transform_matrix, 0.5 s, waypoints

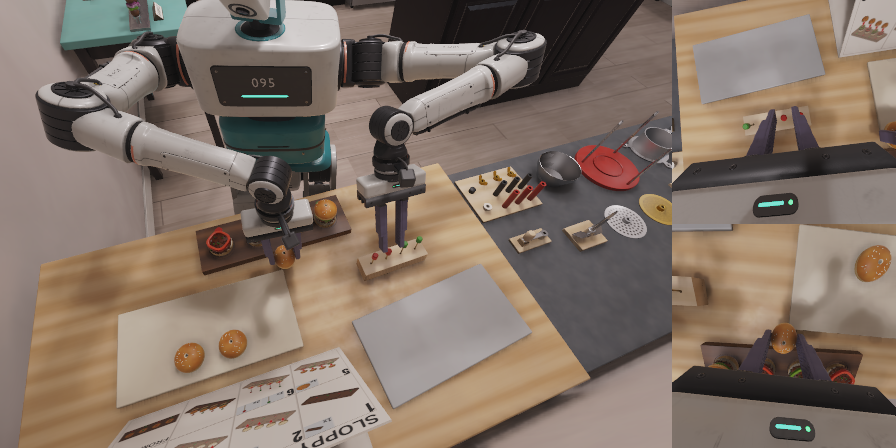R 429 29 71, 1 1 -100, 20 -98 0, 47. L 433 268 121, 41 12 -90, 27 -96 0, 29. Base. Camera 774 89 736, -54 8 -84, 7 100 5
right matrix: 0.979 0.202 0.013 0.429 0.202 -0.979 0.006 0.029 0.014 -0.003 -1.000 0.071; gripper: 0.047
left matrix: 0.870 0.269 0.413 0.433 0.241 -0.963 0.119 0.268 0.430 -0.004 -0.903 0.121; gripper: 0.029
base: 0.000 0.000 0.000

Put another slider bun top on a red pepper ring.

right matrix: 0.979 0.202 0.004 0.329 0.202 -0.979 0.005 0.043 0.005 -0.005 -1.000 0.087; gripper: 0.045
left matrix: 0.869 0.267 0.417 0.434 0.241 -0.964 0.114 0.268 0.432 0.001 -0.902 0.121
